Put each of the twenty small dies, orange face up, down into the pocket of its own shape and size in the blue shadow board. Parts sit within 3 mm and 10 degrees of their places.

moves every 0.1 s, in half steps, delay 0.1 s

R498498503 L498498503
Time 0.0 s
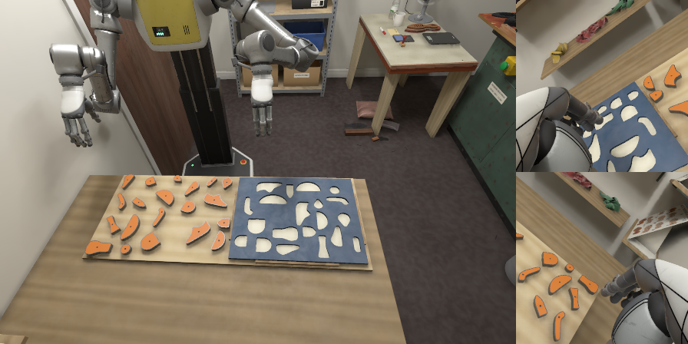C549 R353641424500600500503500400104t509490633i525612635m507613635r489613631e329659497 L494644431500600500497500600104t509510633i525388635m506387635r489387631e540632522

B502502501
B506506505
B512512510
R504500498 B519518516
B525524520
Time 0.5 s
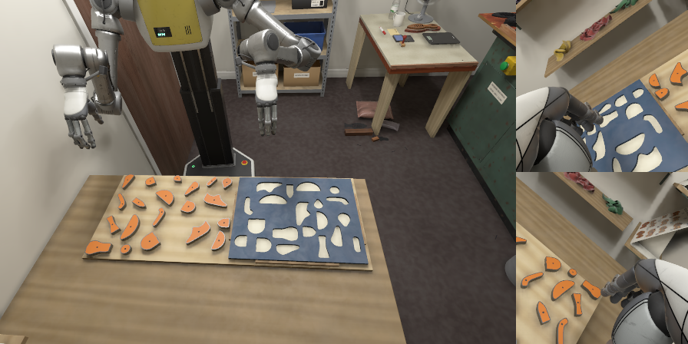C549 R359641420500600500505500400104t509490633i525612635m507613635r489613631e333659493 L500643430500600500495500600104t509510633i525388635m506387635r489387631e543633521

L507502498 B530529525
B534534529
B539539533
B542543536
B545546539
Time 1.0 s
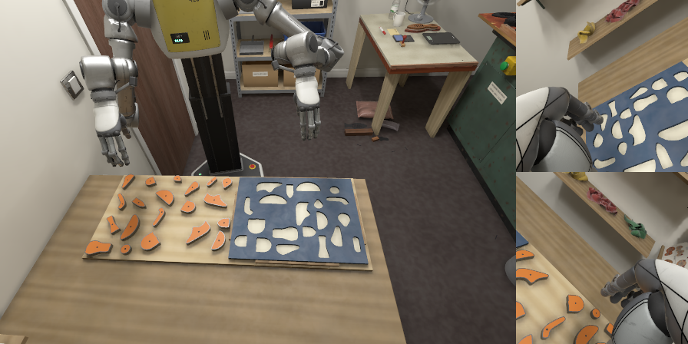C549 R395641399500600500515500401104t509490633i525612635m507613635r489613631e358659471 L534643423500600500485500599104t509510633i525388635m506387635r489387631e565632519

B548548540
B550550542
B550551543
B550551543
B549550542
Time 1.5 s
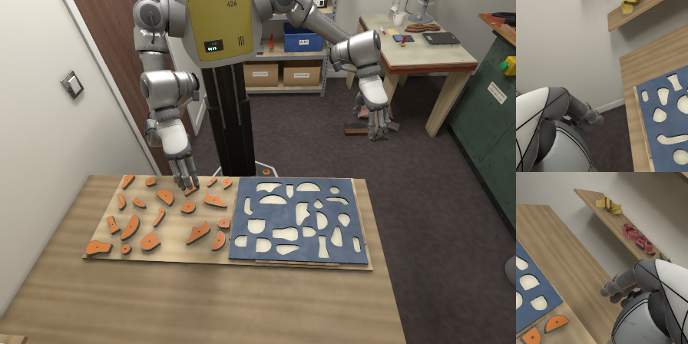C549 R450641375500600500530501405104t509490633i525612635m507613635r489613631e402659441 L584644420500600500470500595104t509510633i525388635m506387635r489387631e599632520

B547549540
B545546538
B543542536
B539538533
B534534529
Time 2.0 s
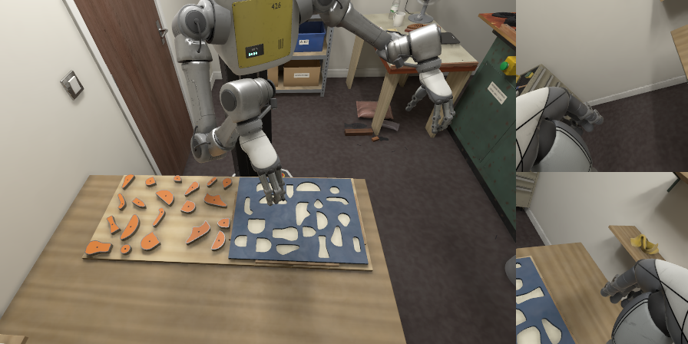C549 R505641361499600500544500410104t509490633i525612635m507613635r489613631e449659419 L631644426500600500456500590104t509510633i525388635m506387635r489387631e632632526

B530530525
B524524520
B518518515
B512512510
B506506505
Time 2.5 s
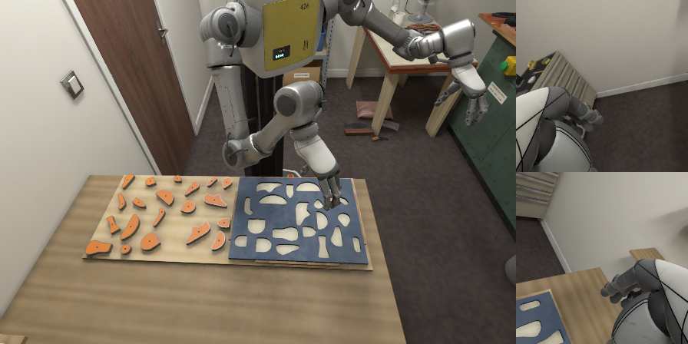C549 R535641357499600500551501414104t509490633i525612635m507613635r489613631e477659409 L656644431499600500449500586104t509510633i525388635m506387635r489387631e650632532

hold
hold
hold
hold
hold
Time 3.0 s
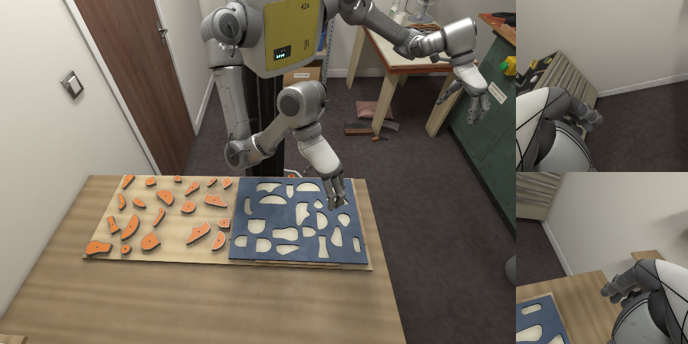C549 R536641357500600500551500414104t509490633i525612635m507613635r489613631e480659409 L656643431500600500449500586104t509510633i525388635m506387635r489387631e652632533

hold
hold
hold
hold
Ri498500500m499490500r500496501
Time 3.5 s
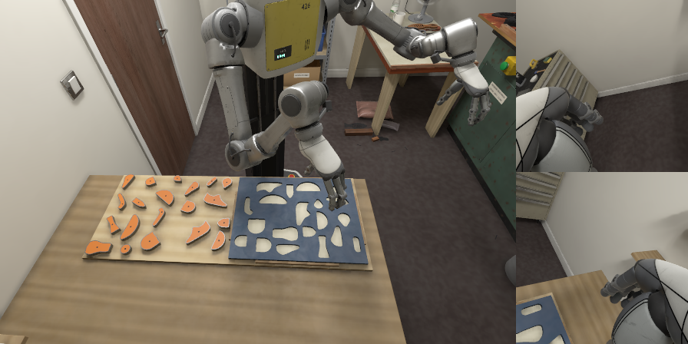C549 R536641357500600500551500414104t509490633i525612635m507613635r489613631e480659409 L656644431500600500449500586104t509510633i525388635m506387635r489387631e652632533

Ri495500500m498463491r499475498
Ri493500500m499441467r499439478
Ri494500499m501448450r500436450
Rr502459444
Rr502489461
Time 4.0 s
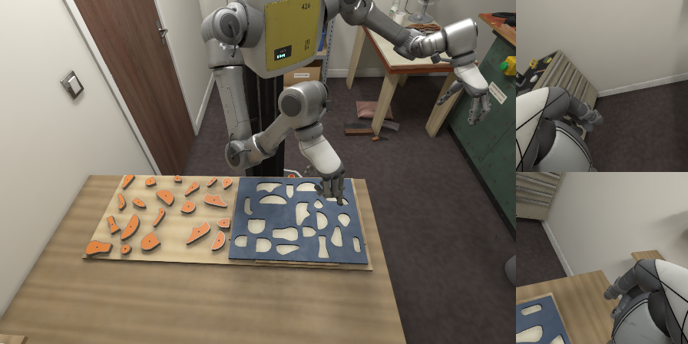C549 R536641357500600500551500414074t509490633i518610635m506551596r488547598e480659409 L657644431500600500449500586104t509510633i525388635m506387635r489387631e652632533

Rm501498492r501500485
Rm500499495r500500496
R497494500t500504501i499500500e485492486
R494484501502498501500t501508501i499497500m500500498e437466448
R485476504505496504500t502510501i500494500e403438420
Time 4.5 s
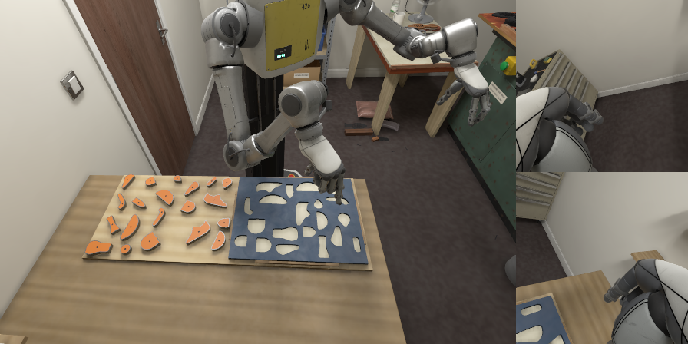C549 R537640357500600500551500414069t509492634i516607636m506547581r489543572e479658408 L657644431500600500449500586104t509510633i525388635m506387635r489387631e652632533

R474468508511494506500t502511500i500491500e407422418
R468454509515490506500t502509499i500491499e420410423
R467442510516488509500t502509500i500490500e428396426
R466436512516490509500t502509500i500490500e435390434
R465436514517490510500t502510500i500490500e446394445
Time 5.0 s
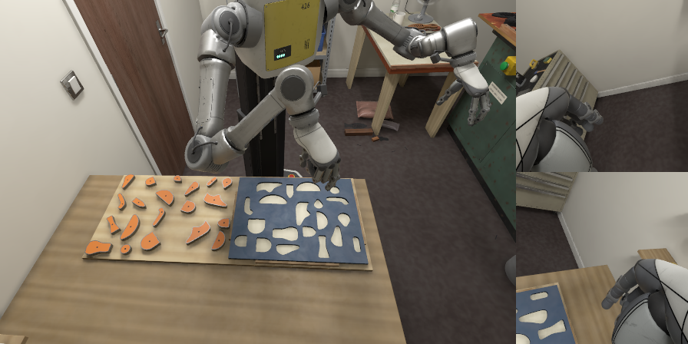C549 R530629359491599509557513419047t512507634i516593636m507547580r489543572e456637387 L656644431500600500449500586104t509510633i525388635m506387635r489387631e652632533

R465436514517488510500t502510500i500490500e458398456
R466436512516488512500t502510500i500490499e462400464
R466436512516488512500t501508500i500495500e469404472
R466434512516488512500t499498500e472406477
R468434513516488512500t500508499i501488498m500500498r500500498e473406482
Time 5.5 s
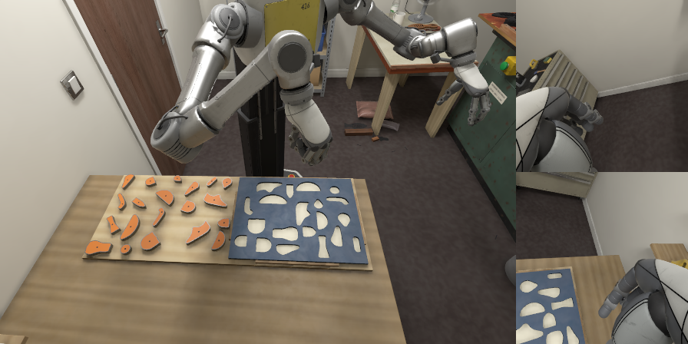C549 R520612363477595522563532429026t514521634i516580636m507547580r489543572e442606375 L656644431500600500449500586104t509510633i525388635m506387635r489387631e652632533

R466436515515488514500t500498500i500498500m500500501r500500499e477408488
R466436515513488512500t501503500m500500501e480410493
R468436513513490512500m500500501r500500501e482408497
R468436513514490515500e484410498
R466438515514488515500e486410505
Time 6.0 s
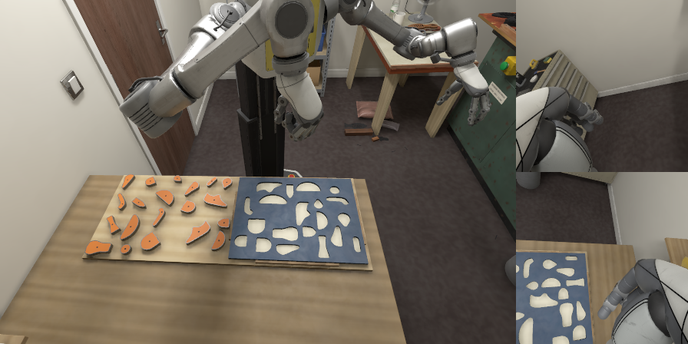C549 R511595367462588530565548441024t514523634i517578636m507547580r489543571e436581374 L656644431500600500449500586104t509510633i525388635m506387635r489387631e652632533

R468440513512488514500e486414509
R472446511509490512500e489422512
R477456510508494509500e496442509
R483470510507496508500e497460508
R489482504504496505500e502474504
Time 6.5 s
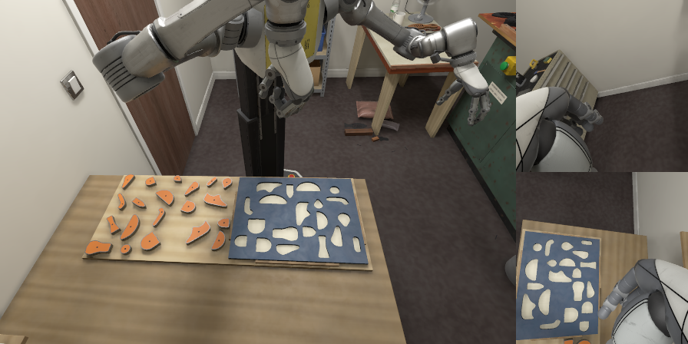C549 R504583370452581534564559450024t514523634i517578636m507547580r489543571e433564376 L656644431500600500449500586104t509510633i525388635m506387635r489387631e652632533

R496490502
hold
R498498503
hold
hold
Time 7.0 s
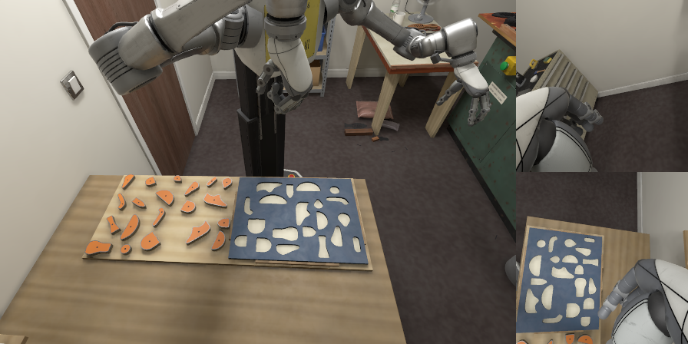C549 R504581370450580534563561452024t514523634i517578636m507547580r489543571e432561377 L656644431500600500449500586104t509510633i525388635m506387635r489387631e652633533

hold
R499498504
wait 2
R482498504e483490510
R464500505e459476525
R438498506e440466540
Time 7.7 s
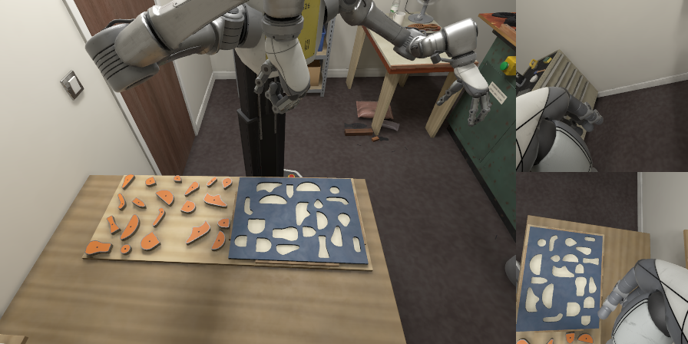C549 R501581370450579534563561452024t514523634i517578636m507547580r489543571e431559378 L657644431500600500449500586104t509510633i525388635m506387635r489387631e652632533

R419498505e425462554
R404500505e417466565
R395502507e417478571
R391502506
R392500504
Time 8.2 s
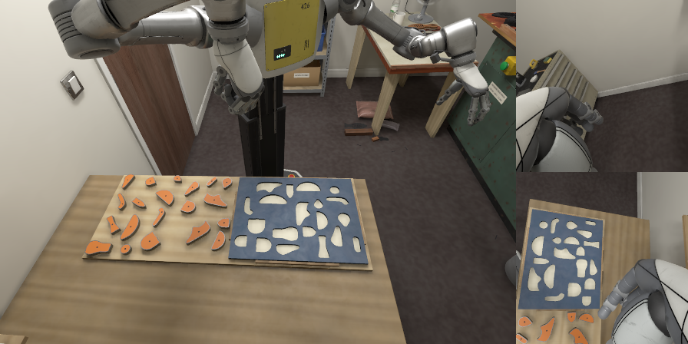C549 R478582371450580534563560452024t514523634i517578636m507547580r489543571e410551394 L656644431500600500449500586104t509510633i525388635m506387635r489387631e652632533

R395500504
R395500507
R394500508
R395500507
R394500505
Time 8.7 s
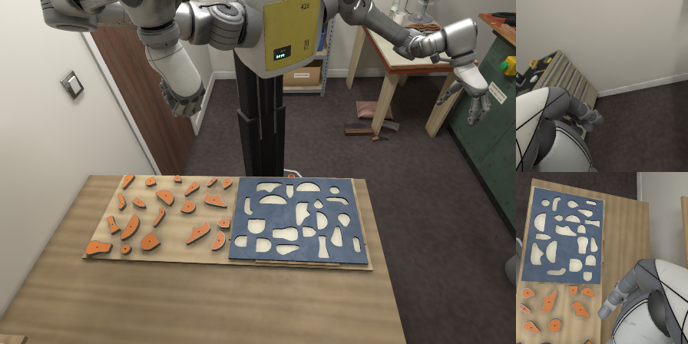C549 R449583372450580534564560452024t514523634i517578636m507547580r489543571e393546418 L656644431500600500449500586104t509510633i525388635m506387635r489387631e652633533

R395500507499498502500
R395500507
R394500505
R395500507
R395500507
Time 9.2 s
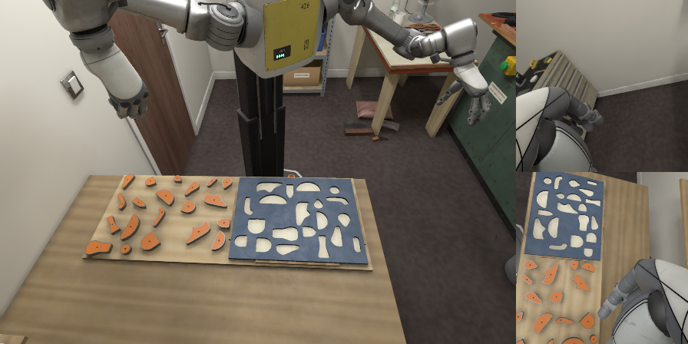C549 R421583373450580534564560452024t514523634i517578636m507547580r489543571e386540439 L656644431500600500449500586104t509510633i525388635m506387635r489387631e652633532

R395500507
R398500506e494500531
R409500505e494504521
R424500505
R446500505
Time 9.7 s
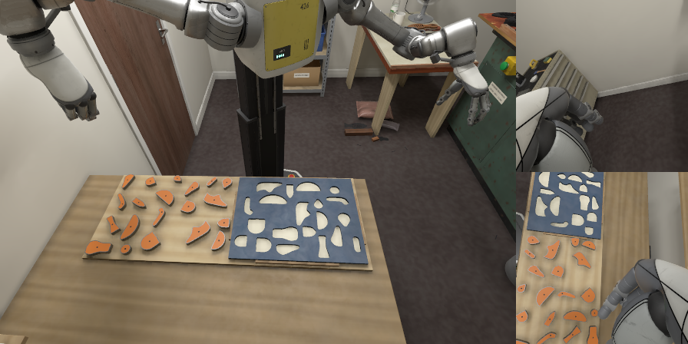C549 R394584374450580534564560452024t514523634i517578636m507547580r489543571e384538451 L656643431500600500449500586104t509510633i525388635m506387635r489387631e652633532

R468498503
R486498502
hold
hold
hold
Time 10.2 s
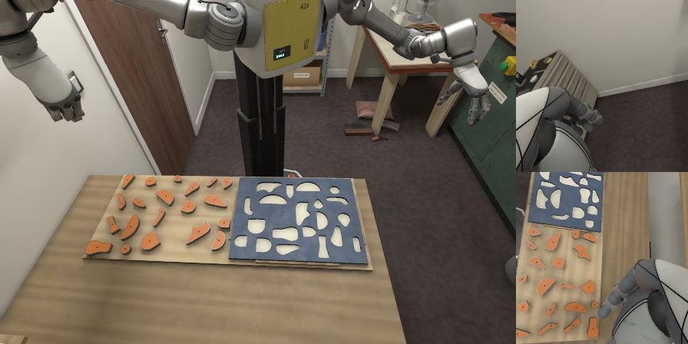C549 R388584374450580534564560452024t514523634i517578636m507547580r489543571e384538452 L656644431500600500449500586104t509510633i525388635m506387635r489387631e652633532

hold
hold
R502496504
R503496502
hold
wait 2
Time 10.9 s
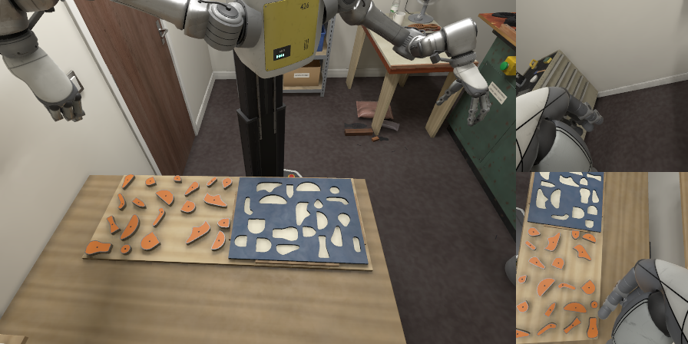C549 R388584374450580534564560452024t514523634i517578636m507547580r489543571e384538452 L656644431500600500449500586104t509510633i525388635m506387635r489387631e652633532

Re504492498
Re512476501
Re519464504
Re523460502
Re525460504
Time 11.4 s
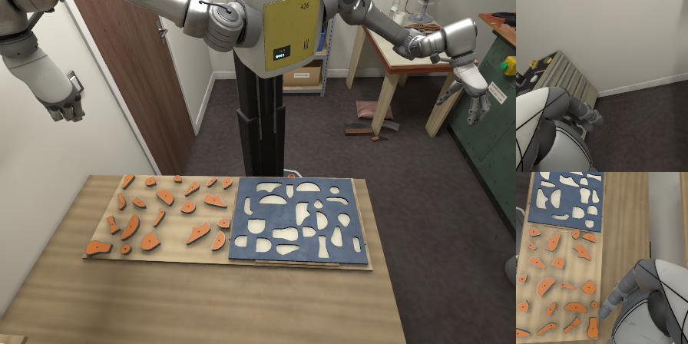C549 R388584374450579534563561452024t514523634i517578636m507547580r489543571e386534453 L656644431500600500449500586104t509510633i525388635m506387635r489387631e652632532

Re526458502
Re528458499
Re531458498
Re532460497
R504504501498498499500t501504500i500496500
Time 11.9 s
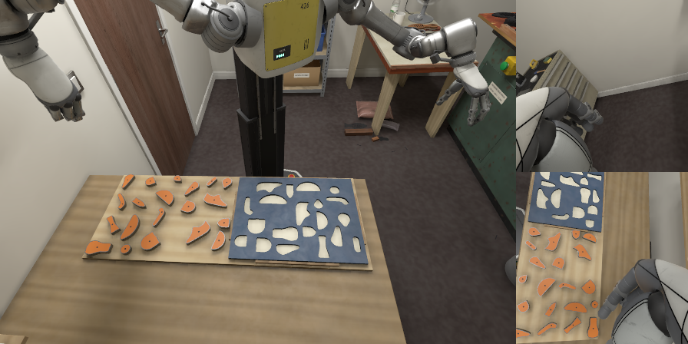C549 R388584374449579534563561452024t514523634i517578636m507547580r489543571e394523453 L656644431500600500449500586104t509510633i525388635m506387635r489387631e652632532

R509516494497496498500i500495499
R516534485496492495500t501517497i501483496m500500498r500501498
R525552474494488491500t500501500i499498500m500500501r501500500
R534568465494484488500t500505499i500496499m500501500
R537580460492482487500t499494502i499507502m500500501r500500501
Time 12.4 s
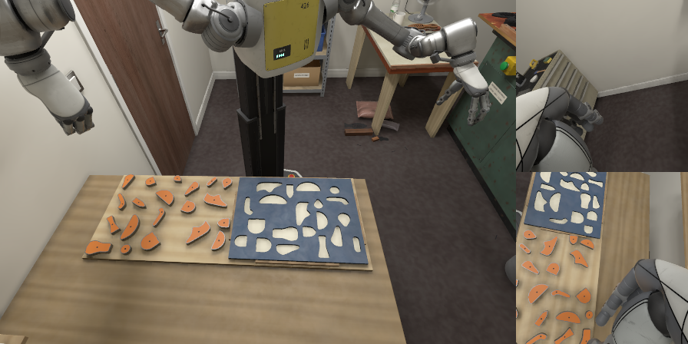C549 R394595368452583527571555456012t515531633i516570635m507547580r490543571e394524448 L656643431500600500449500586104t509510633i525388635m506387635r489387631e652632532

R539586462492482487500
R539586464492482487500
R536586469494480485500t500499500
R531586476492480484500
R528586483494480485500
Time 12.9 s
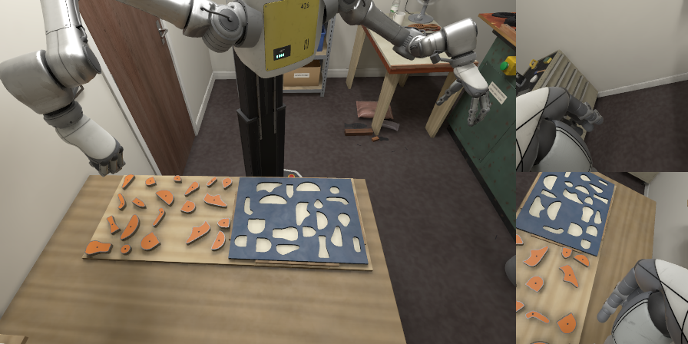C549 R403617358458590516583545466016t515528634i516573635m507547580r489544571e391531439 L656644431500600500449500586104t509510633i525388635m506387635r489387631e652632532

R524588488494480485500
R519588494494480485500
R514586501495482484500
R508586509496480485500
R505586516496480485500
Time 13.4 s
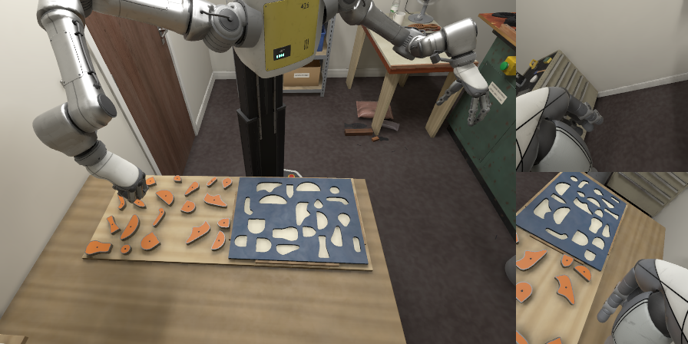C549 R409641355470595505593531480016t515528634i516573635m507547580r489544571e390540429 L656644431500600500449500586104t509510633i525388635m506387635r489387631e652632532

R501586526496482485500
R494586531498482486500
R491588538499480484500
R488586543499480484500
R483586550501480486500
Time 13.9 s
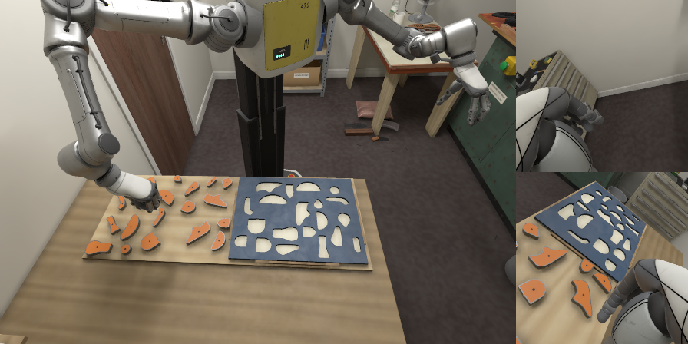C549 R408665362483599500599517497016t515528634i516573635m507547580r489544571e390549421 L656644431500600500449500586104t509510633i525388635m506387635r489387631e652632533

R481586556501480486500
R484568545501484488500
R490538527500492493500
R495520516501496496500e496520499
R498516516501496498500e490524507
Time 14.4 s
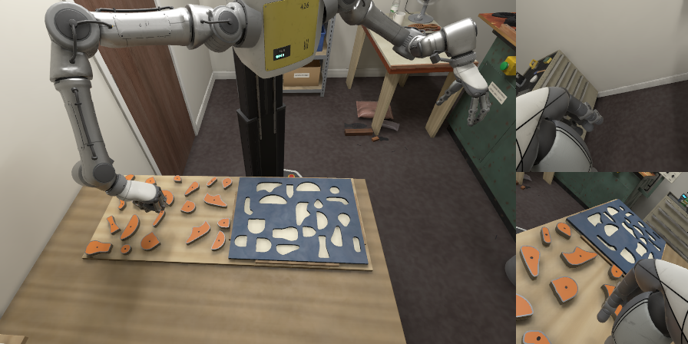C549 R405683372494600498599506510016t515528634i516573635m507547580r489544571e390560414 L656644431500600500449500586104t509510633i525388635m506387635r489387631e652632533

R494516521501496498500e487524510
R493516520500496497500e490520507
R494516515500496497500e493518502
R496514512500496497500e494520501
R494516515501496498500
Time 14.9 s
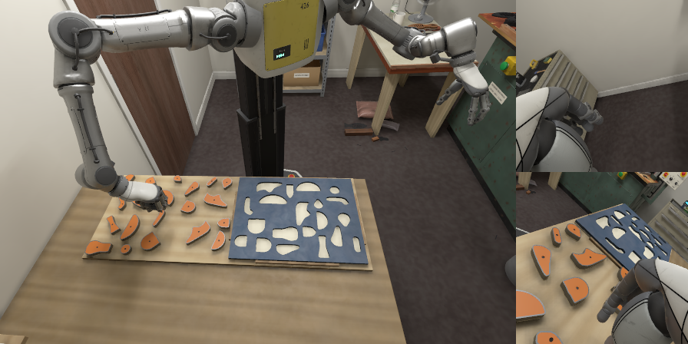C549 R404688376496600499599504514016t515528634i516573635m507547580r489544571e388565415 L656644431500600500449500586104t509510633i525388635m506387635r489387631e652633532

R491528526501496496500
R488540533502494494500
R486540532501494496500
R489530524500496497500
R495514514
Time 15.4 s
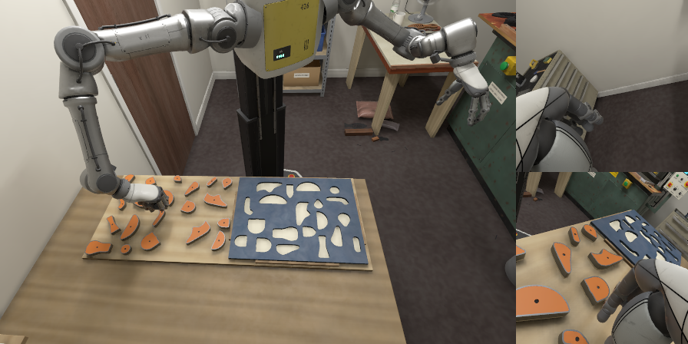C549 R401696382500600500598500518016t515528634i516573635m507547580r489544571e386572416 L656643431500600500449500586104t509510633i525388635m506387635r489387631e652633532

hold
hold
hold
R500498503
R499502504
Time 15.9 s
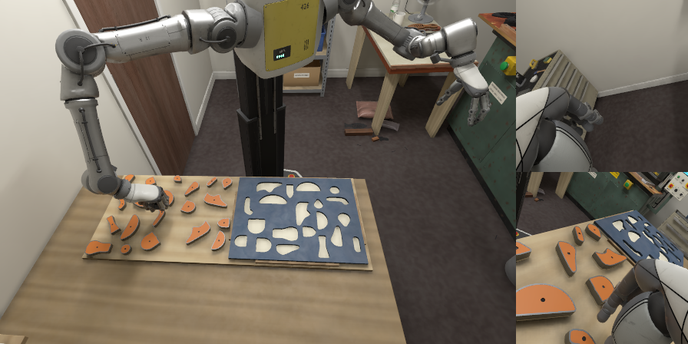C549 R401698382500600500598500519016t515528634i516573635m507547580r489544571e386573416 L656644431500600500449500586104t509510633i525388635m506387635r489387631e652633532

R500506507
R500508507
R501510506e494514508
R501510506
R501510506
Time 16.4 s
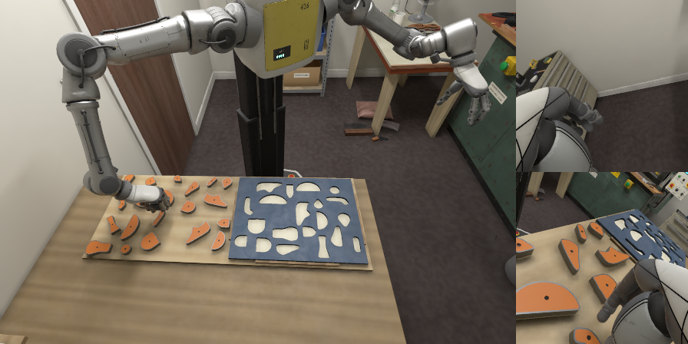C549 R401700383500600500598500518016t515528634i516573635m507547580r489544571e385575417 L656643431500600500449500586104t509510633i525388635m506387635r489387631e652633532

R500508503
R500508503
R500510503
R500510503
R500508503e496516502
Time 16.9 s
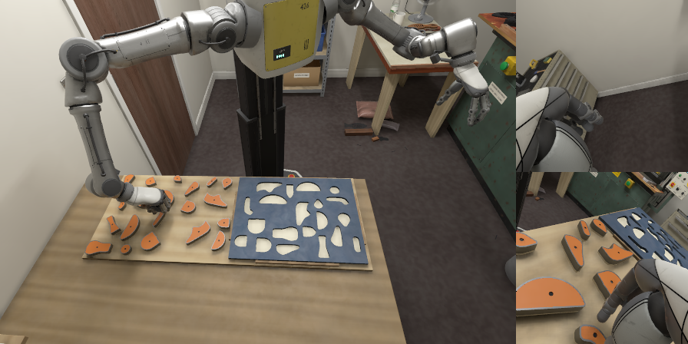C549 R401703383500600500598500519016t515528634i516573635m507547580r489544571e385579417 L656644431500600500449500586104t509510633i525388635m506387635r489387631e652633532

R500508503e494516508
R500510503
R500510503500500500500
R500508503
R500508503
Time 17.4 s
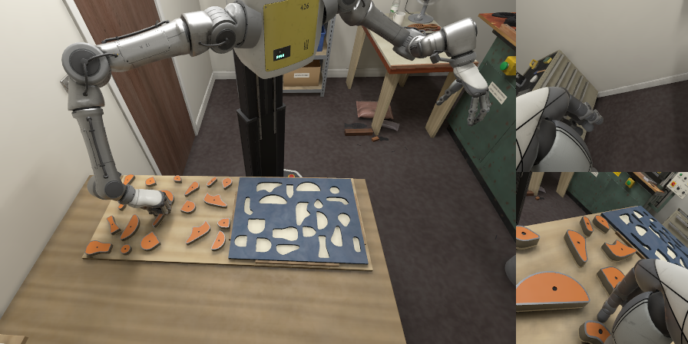C549 R400706383500600500598500519016t515528634i516573635m507547580r489544571e384582419 L656643431500600500449500586104t509510633i525388635m506387635r489387631e652633532

R502510501
R502510504e496514505
R500498503
hold
hold
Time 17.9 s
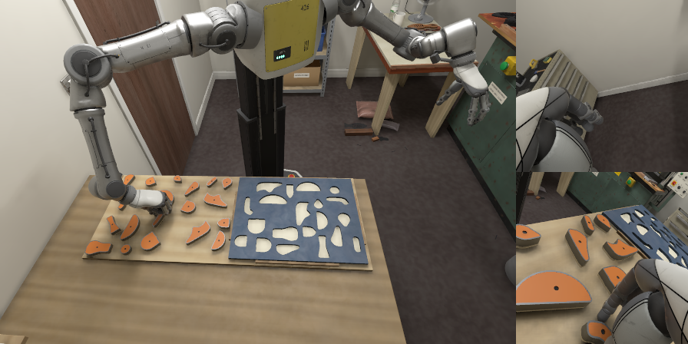C549 R401707384500600500598500519016t515528634i516573635m507547580r489544571e383584419 L656644431500600500449500586104t509510633i525388635m506387635r489387631e652633532

hold
hold
hold
R502494501
R500490500t500502500i500499500
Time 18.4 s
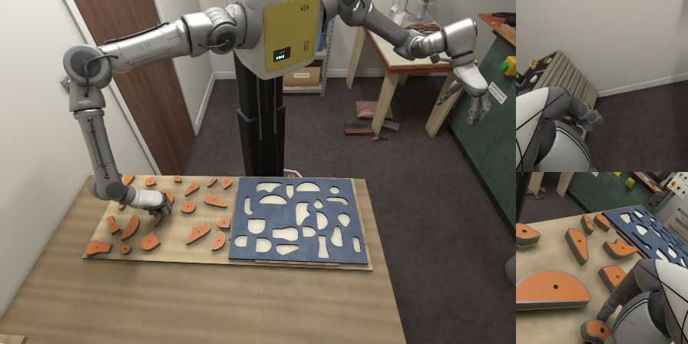C549 R401707383500600500598500519016t515528634i516573635m507547580r489544571e383584419 L656643431500600500449500586104t509510633i525388635m506387635r489387631e653633532

Rt501505500i500495500
Rt501508500i500492500
Rt501504500
Rt501504500i501495500
Rt500501499i500498499
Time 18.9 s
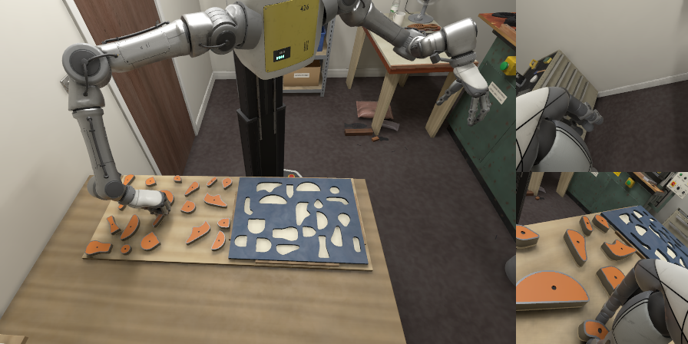C549 R400706383500600500598500519007t516533634i516567636m507547580r489544571e383583419 L656643431500600500449500586104t509510633i525388635m506387635r489387631e653633532

Rt500506498i501494498m500500499r500500499
Rt501509497i501491497m500500496r500500497
Rt500509498
Rt500508498r500500497e493506510
R503496502t500508498m500500497r500500497e485512524
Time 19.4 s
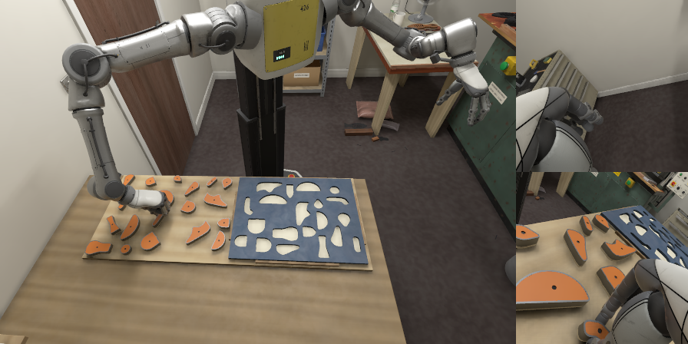C549 R400706383500600500598500519006t516534634i517566635m507547576r489544569e383583419 L656643431500600500449500586104t509510633i525388635m506387635r489387631e653633532

R502498504t500508498m500500497r500500497e481522536
Rt500508498m500500497r500500497e480524540
Rt500508498m500500497r500501497e482530537
Re482534544
Rt500508498m500500497r500501497e483542547
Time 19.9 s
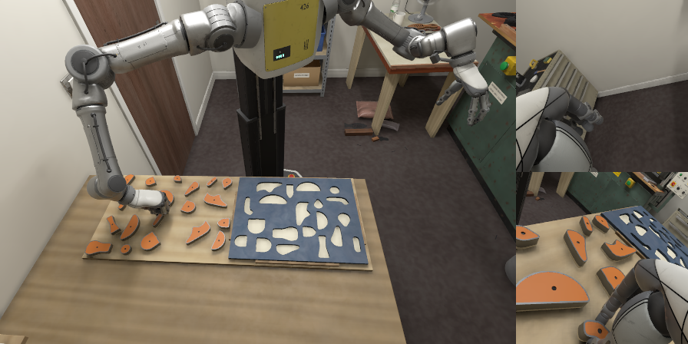C549 R401706383500600500598500519006t516534634i517566635m507547572r489544564e379588428 L656644431500600500449500586104t509510633i525388635m506387635r489387631e652633532

R500498503499500502500e485544551
Rt500508498m500500497r500501498e489552549
Re493560550
Re498568553
R502498501t500508498m500501499r500501499e504572548
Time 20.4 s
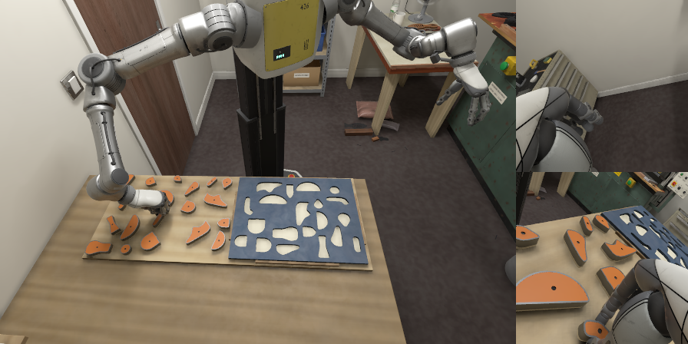C549 R400706383500600500598500519006t516534634i517566635m507547569r489546561e375601441 L656643431500600500449500586104t509510633i525388635m506387635r489387631e652633532

Re512578544
R502498501e519582542
R500494503e516560529
R500488503e506522512
R502476501
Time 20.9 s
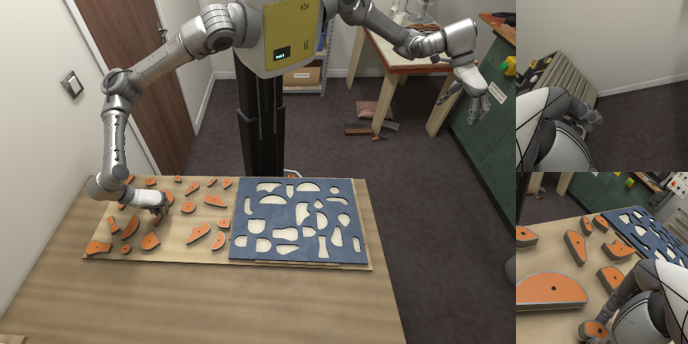C549 R400705383500600500598500519006t516534634i517566635m507548568r489547560e378620453 L656644431500600500449500586104t509510633i525388635m506387635r489387631e652633532

R503464502
R505460504500502500500
R509464504500508500500
R516472502500516500500
R523480502500524500500
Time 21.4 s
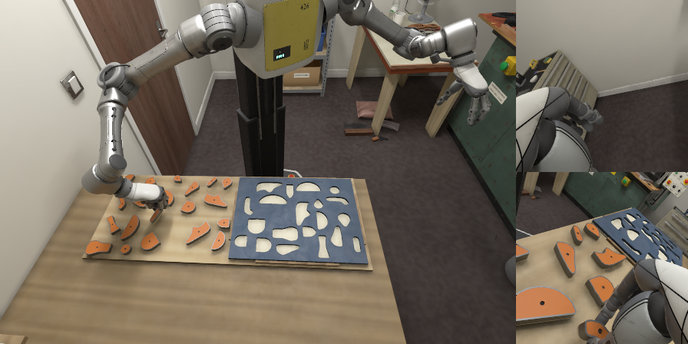C549 R402697383499600500599501515006t516534634i517566635m507548568r489547560e376616456 L656644431500600500449500586104t509510633i525388635m506387635r489387631e652633532

R530486503500530500500
R536490502498534499500
R538494503498538499500
R539498504498540499500
R539498504498538499500
